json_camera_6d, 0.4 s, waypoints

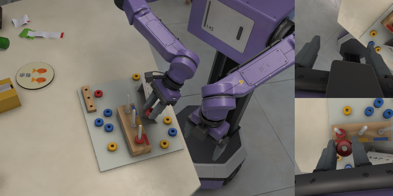R 11 44 1148, -50 70 51, -44 -71 55, 33. L 159 132 985, -6 64 77, -71 -57 41, 94. Base. Camera 1098, 6 -64 -77
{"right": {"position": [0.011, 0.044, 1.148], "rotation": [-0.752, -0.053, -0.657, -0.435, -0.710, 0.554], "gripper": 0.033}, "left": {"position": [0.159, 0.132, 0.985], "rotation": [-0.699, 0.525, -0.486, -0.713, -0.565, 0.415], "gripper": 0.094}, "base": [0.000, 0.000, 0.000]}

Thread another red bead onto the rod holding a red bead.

{"right": {"position": [-0.024, 0.073, 1.130], "rotation": [-0.733, -0.028, -0.680, -0.473, -0.697, 0.539], "gripper": 0.023}, "left": {"position": [0.160, 0.132, 0.984], "rotation": [-0.699, 0.525, -0.486, -0.713, -0.565, 0.416], "gripper": 0.094}, "base": [0.000, 0.000, 0.000]}
